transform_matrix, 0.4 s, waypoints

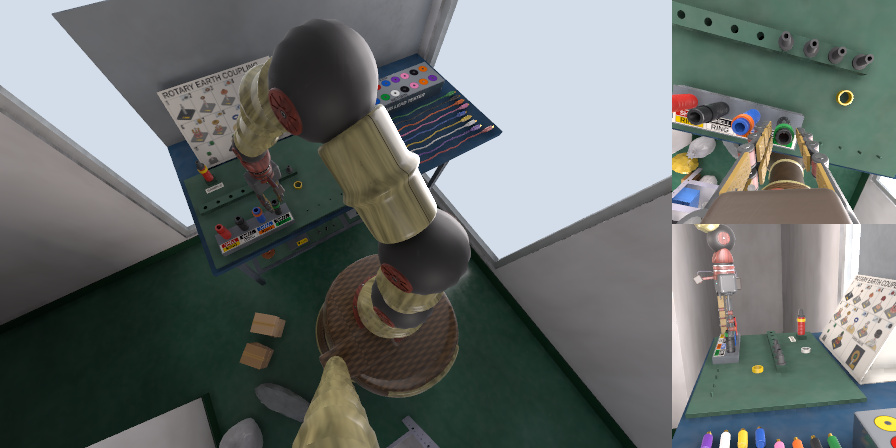R 510 140 975, 1 1 -100, 28 -96 0, 39. Camera 30 164 1737, 36 -20 -91, -48 -88 0
matrix: 0.959 0.284 0.006 0.510 0.284 -0.959 0.006 0.140 0.007 -0.004 -1.000 0.975; gripper: 0.039

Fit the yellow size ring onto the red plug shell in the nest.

matrix: 0.959 0.284 0.006 0.510 0.284 -0.959 0.007 0.139 0.008 -0.005 -1.000 0.993; gripper: 0.047
